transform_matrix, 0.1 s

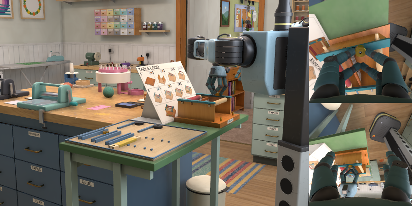R 522 -262 188, -14 46 -88, -95 -30 0, 112, tips 19 -66 131, 19 66 131, -19 66 131, -19 -66 131. L 519 -47 130, -1 8 -100, -97 -25 -1, 18, tips 19 17 130, 19 -17 131, -19 -5 127, -19 5 127. Base. Camera -1029 1111 435, 87 -46 -18, -46 -89 0
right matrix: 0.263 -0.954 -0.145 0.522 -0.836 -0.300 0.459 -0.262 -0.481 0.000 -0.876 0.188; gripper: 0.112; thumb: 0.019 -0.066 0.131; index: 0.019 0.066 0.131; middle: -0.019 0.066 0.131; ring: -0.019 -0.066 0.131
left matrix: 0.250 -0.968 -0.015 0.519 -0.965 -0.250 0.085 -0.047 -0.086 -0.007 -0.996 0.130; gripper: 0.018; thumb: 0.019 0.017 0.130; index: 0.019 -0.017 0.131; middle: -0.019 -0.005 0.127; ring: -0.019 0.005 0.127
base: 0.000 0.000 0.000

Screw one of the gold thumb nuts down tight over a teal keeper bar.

right matrix: 0.263 -0.954 -0.145 0.522 -0.836 -0.300 0.459 -0.262 -0.481 0.001 -0.877 0.188
left matrix: 0.147 -0.989 -0.011 0.520 -0.986 -0.147 0.079 -0.047 -0.080 0.000 -0.997 0.130; gripper: 0.003; thumb: 0.018 -0.002 0.122; index: 0.019 0.013 0.115; middle: -0.019 0.011 0.117; ring: -0.019 -0.011 0.117
